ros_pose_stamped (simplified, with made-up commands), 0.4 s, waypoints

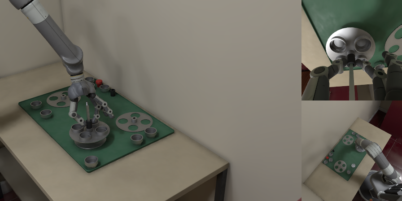R 600 28 108, 17 -28 -94, 92 38 5, 22, tips 0 -25 175, 30 96 176, 0 21 178, -30 95 176. Base. Camera 653 -1401 999, 13 86 -49, 99 -15 0
pose: {position: {x: 0.6002, y: 0.0279, z: 0.1085}, orientation: {x: 0.551, y: 0.818, z: -0.072, w: 0.150}}
gripper: {position: 0.0223}
thumb: {thumb_x: 0.0000, thumb_y: -0.0251, thumb_z: 0.1753}
index: {index_x: 0.0303, index_y: 0.0961, index_z: 0.1756}
middle: {middle_x: 0.0000, middle_y: 0.0205, middle_z: 0.1780}
ring: {ring_x: -0.0303, ring_y: 0.0948, ring_z: 0.1757}
base: {forward: 0.0000, left: 0.0000, turn_left: 0.000}

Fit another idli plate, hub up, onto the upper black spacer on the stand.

pose: {position: {x: 0.5811, y: 0.0798, z: 0.1148}, orientation: {x: 0.551, y: 0.818, z: -0.072, w: 0.150}}
gripper: {position: 0.0397}
thumb: {thumb_x: 0.0000, thumb_y: -0.0335, thumb_z: 0.1753}
index: {index_x: 0.0303, index_y: 0.1137, index_z: 0.1655}
middle: {middle_x: 0.0000, middle_y: 0.0299, middle_z: 0.1779}
ring: {ring_x: -0.0303, ring_y: 0.1143, ring_z: 0.1648}
base: {forward: -0.0001, left: 0.0000, turn_left: 0.000}
